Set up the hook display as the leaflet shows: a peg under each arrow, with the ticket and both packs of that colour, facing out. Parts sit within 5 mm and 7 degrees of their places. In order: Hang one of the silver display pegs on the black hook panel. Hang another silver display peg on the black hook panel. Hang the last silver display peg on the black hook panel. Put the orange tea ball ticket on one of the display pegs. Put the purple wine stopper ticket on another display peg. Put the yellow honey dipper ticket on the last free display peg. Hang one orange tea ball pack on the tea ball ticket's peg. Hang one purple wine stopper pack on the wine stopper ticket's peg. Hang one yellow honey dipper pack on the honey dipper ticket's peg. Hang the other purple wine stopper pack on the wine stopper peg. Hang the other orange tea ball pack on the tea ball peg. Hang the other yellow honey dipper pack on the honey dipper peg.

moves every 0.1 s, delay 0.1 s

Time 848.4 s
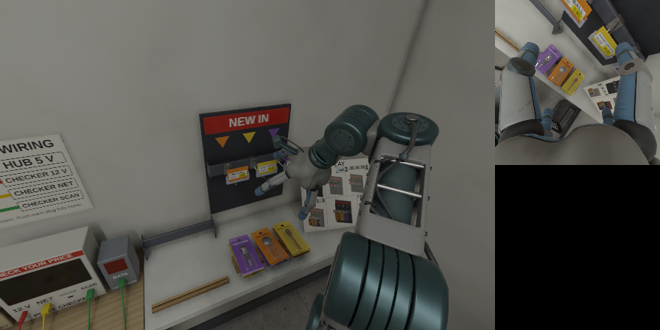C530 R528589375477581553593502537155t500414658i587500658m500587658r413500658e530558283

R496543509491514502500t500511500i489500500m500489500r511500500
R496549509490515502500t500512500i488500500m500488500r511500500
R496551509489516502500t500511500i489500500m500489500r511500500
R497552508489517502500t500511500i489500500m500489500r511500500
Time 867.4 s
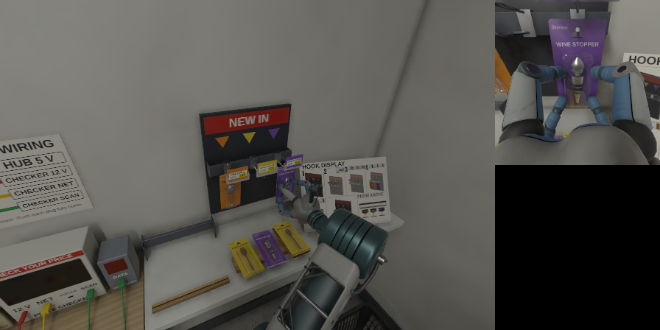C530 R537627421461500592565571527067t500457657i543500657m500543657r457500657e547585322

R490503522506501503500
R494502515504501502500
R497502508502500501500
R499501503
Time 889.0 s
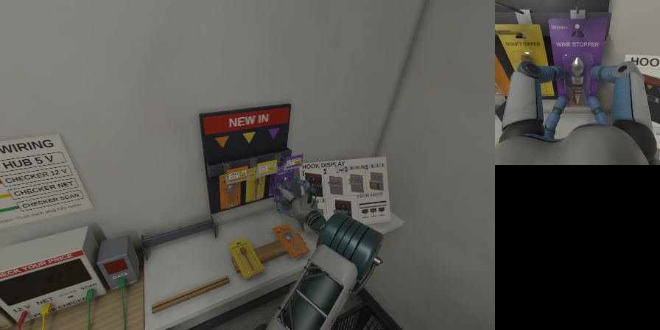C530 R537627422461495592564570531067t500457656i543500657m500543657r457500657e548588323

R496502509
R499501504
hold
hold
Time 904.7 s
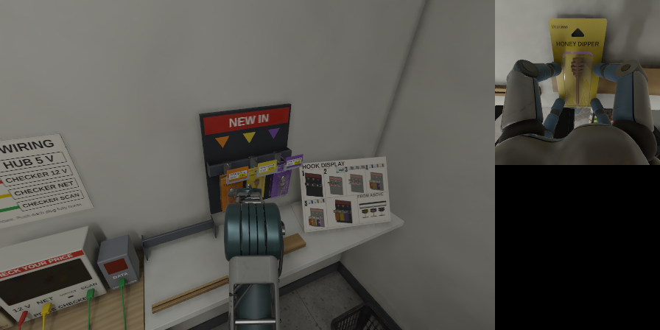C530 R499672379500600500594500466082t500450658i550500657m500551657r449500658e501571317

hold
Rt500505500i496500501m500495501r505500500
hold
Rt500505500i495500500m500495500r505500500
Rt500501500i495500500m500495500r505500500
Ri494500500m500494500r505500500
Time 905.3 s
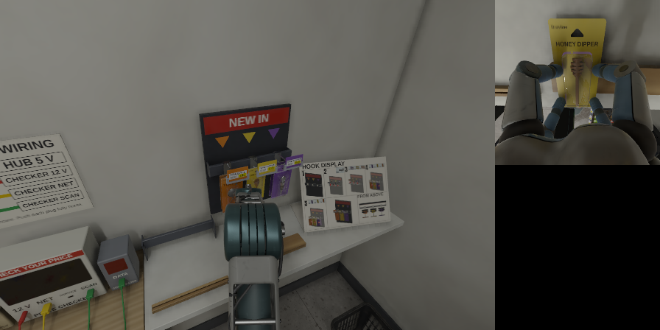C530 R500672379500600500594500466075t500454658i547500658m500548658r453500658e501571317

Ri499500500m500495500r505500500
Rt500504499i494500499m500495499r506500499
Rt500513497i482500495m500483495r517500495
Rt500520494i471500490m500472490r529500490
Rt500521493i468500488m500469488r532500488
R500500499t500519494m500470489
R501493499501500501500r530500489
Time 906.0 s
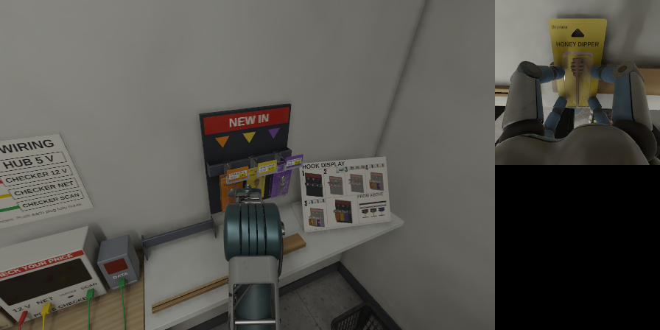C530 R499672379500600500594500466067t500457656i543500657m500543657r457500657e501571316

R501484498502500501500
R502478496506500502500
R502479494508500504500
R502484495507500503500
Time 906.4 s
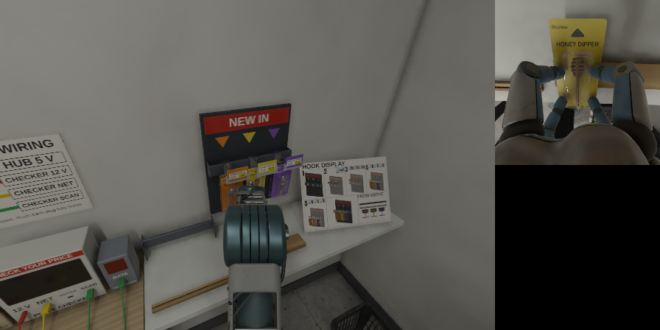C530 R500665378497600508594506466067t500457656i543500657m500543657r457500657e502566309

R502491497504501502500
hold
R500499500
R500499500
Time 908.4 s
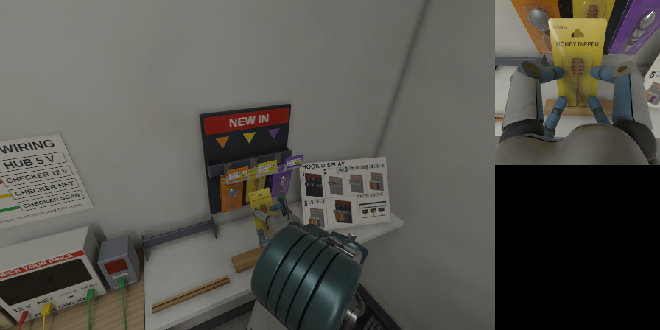C530 R517630387464542583578563501067t500457656i543500657m500543657r457500657e518560289

R508486516518500509500
R506490513515500507500
R504494509510500504500
R502497505505500502500
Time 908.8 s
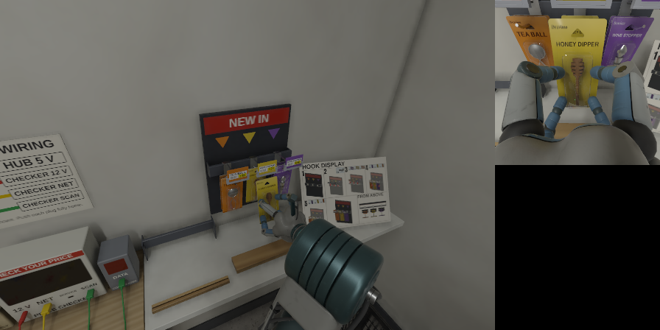C530 R520625393462520590571569515067t500457656i543500657m500543657r457500657e528566296

R500499502502500501500
R500500500501500501500
R500501500
hold
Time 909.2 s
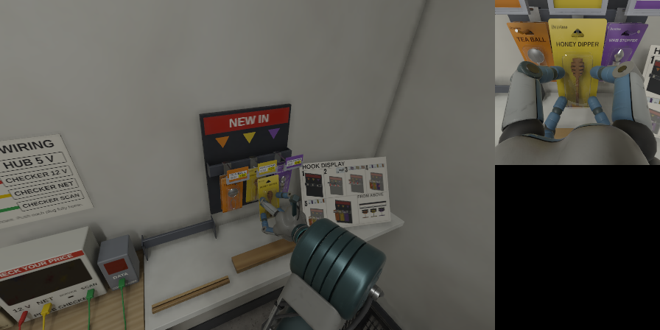C530 R521624394462518591570569516067t500457656i543500657m500543657r457500657e529566297

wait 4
R499500500
hold
hold
hold
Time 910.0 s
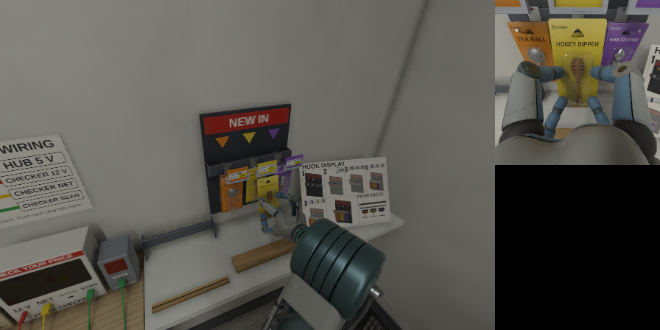C530 R520624394461518591570569516067t500457656i543500657m500543657r457500657e529567297

R497501509502500501500
R493502519504500502500
R490504524506500503500
R490505524507500503500
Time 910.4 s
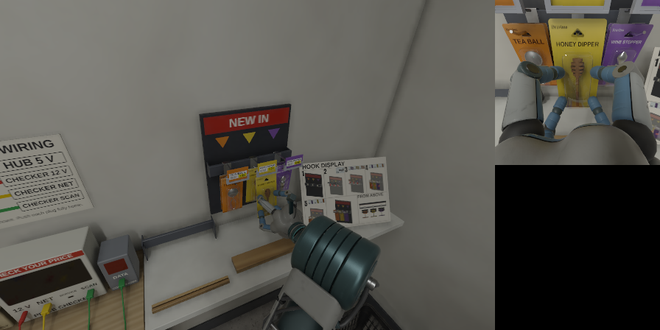C530 R518625399461514591569570519067t500457656i543500657m500543657r457500657e530568300

R490505523508500503500
R490505523509500504500
R490505522510500504500e504529523
R491504520510501504500e501531520
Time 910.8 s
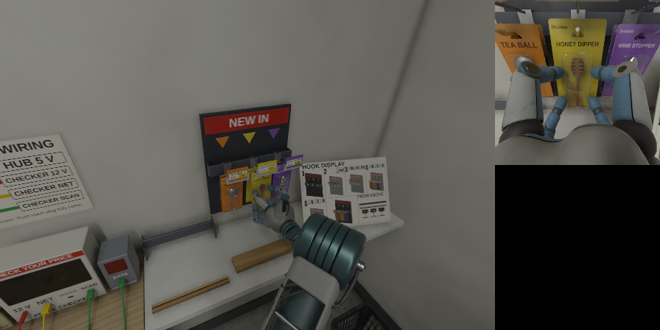C530 R514627410460499592565570529067t500457656i543500657m500543657r457500657e534580314

R493503514507501503500e499522514
R496503509503500502500e498514506
R498501504e498507501
Re499501500
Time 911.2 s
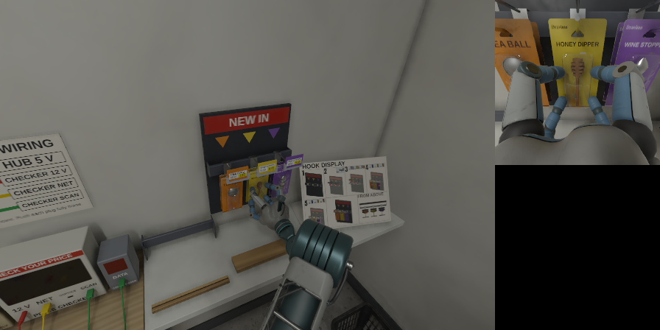C530 R511628415460492591563570533067t500457656i543500657m500543657r457500657e533587318

R500500500
hold
R500500500t500514496i477500493m500477493r523500493
Rt500505499i492500498m500492498r508500498
Rt500499500i501500500m500501500r499500500
Rt500497500i503500500m500503500r497500500
Rt500495500i505500500m500505500r495500500
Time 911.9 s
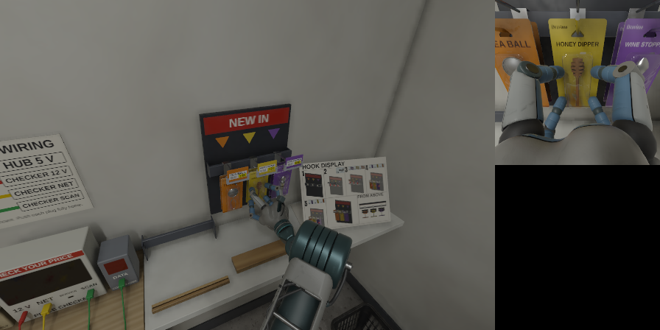C530 R511628415461492592563570533071t500455657i545500657m500545657r455500657e533587318

Rt500486500i514500500m500514500r486500500
Rt500485500i515500500m500515500r485500500
Rt500491500i509500500m500509500r491500500
Rt500498500
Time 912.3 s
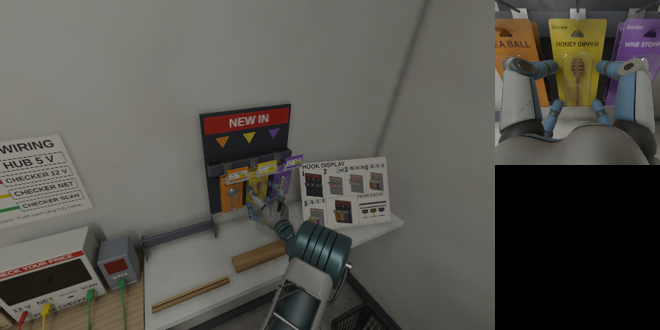C530 R511628415461492592563570533098t500441657i558500657m500558657r442500657e533587318

Rt500501501
hold
Ri499500500r501500500
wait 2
R504500492499500499500
R508501483497501499500
R512499473493501498500e499481472
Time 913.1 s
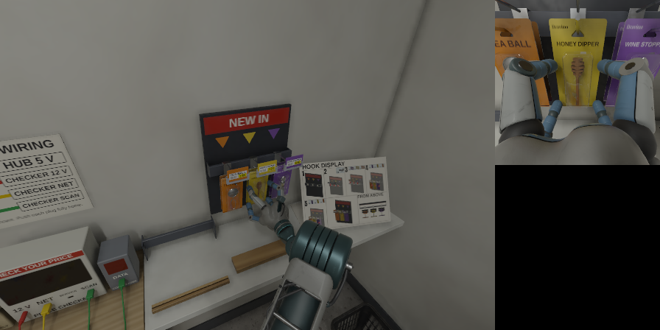C530 R512628412461493592564570532099t500441658i558500657m500559657r442500657e534585315

R513498468489500496500
R515496465487499494500
R515496467486499494500
R513497472487500495500
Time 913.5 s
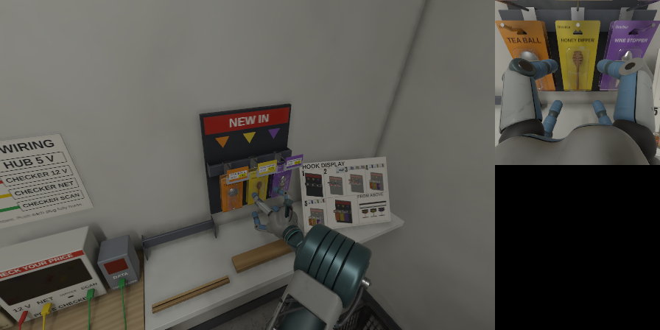C530 R518628399461510592568570521099t500441658i558500657m500559657r442500657e531572300

R509497478490500496500
R506498486494500497500
R504499493496500498500
hold
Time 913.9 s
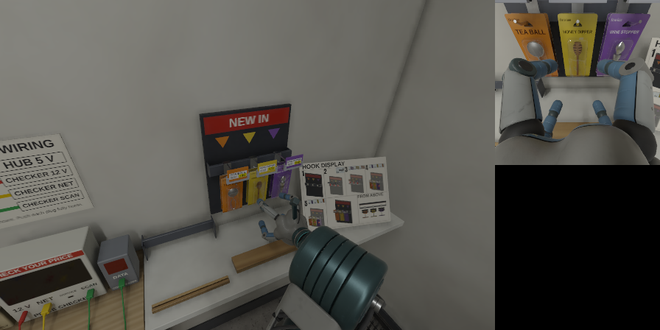C530 R521627391463523590572569512099t500441658i558500657m500559657r442500657e527566293

hold
hold
R501500500
hold
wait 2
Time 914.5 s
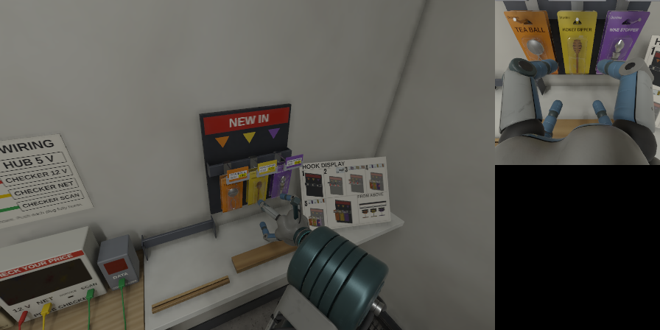C530 R522627390463524590572568512099t500441658i558500657m500559657r442500657e527566293

R501499500
hold
hold
R500500500
hold
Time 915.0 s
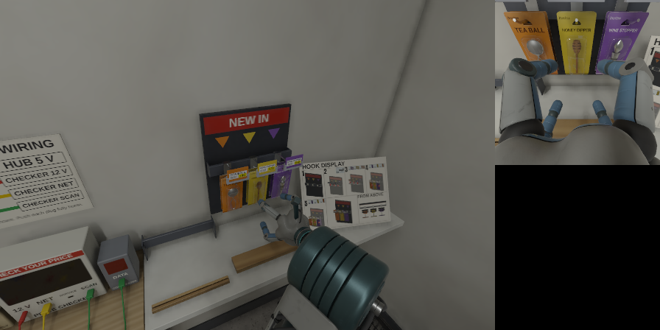C530 R522627390463524590572568512099t500441658i558500657m500559657r442500657e527566293

hold
hold
hold
hold
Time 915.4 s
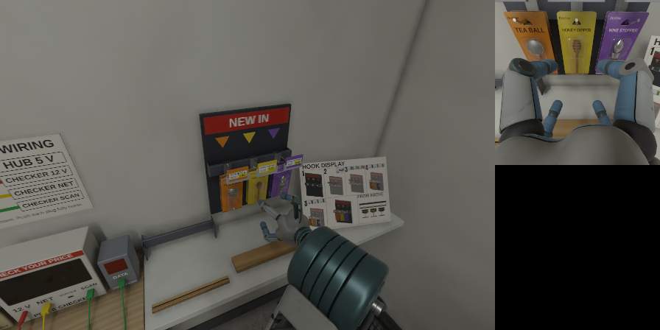C530 R522627390463524590572568512099t500441658i558500657m500559657r442500657e527566293

hold
hold
hold
hold
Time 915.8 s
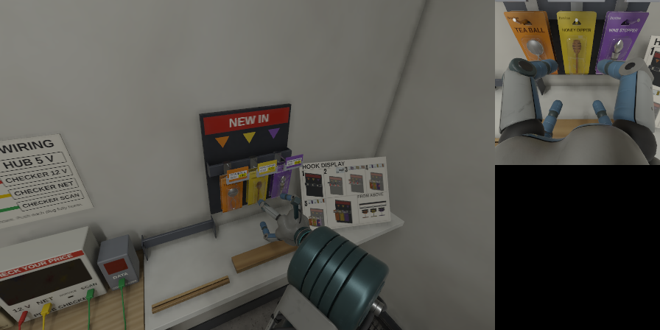C530 R522627390463524590572568512099t500441658i558500657m500559657r442500657e527566293

done
